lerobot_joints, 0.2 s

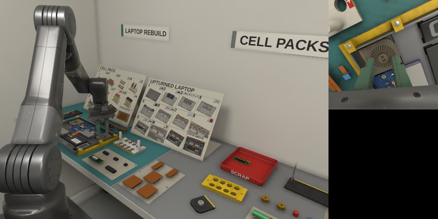R joints -43 47 82 0 51 -27, 494 315 43, 0 0 -100, -94 34 0, 29. Torso joints 445. Base. Camera -111 -556 553, 72 59 -35, 64 -77 3
{"j1.pos": -42.9, "j2.pos": 47.3, "j3.pos": 81.8, "j4.pos": -0.1, "j5.pos": 50.7, "j6.pos": -27.1, "grip.pos": 26, "t1.pos": 444.8, "forward.pos": 0.0, "left.pos": 0.0, "turn_left.pos": 0.0}

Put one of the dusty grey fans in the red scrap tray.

{"j1.pos": -42.9, "j2.pos": 48.7, "j3.pos": 82.0, "j4.pos": -0.1, "j5.pos": 49.1, "j6.pos": -27.0, "grip.pos": 26, "t1.pos": 444.9, "forward.pos": 0.0, "left.pos": 0.0, "turn_left.pos": 0.0}
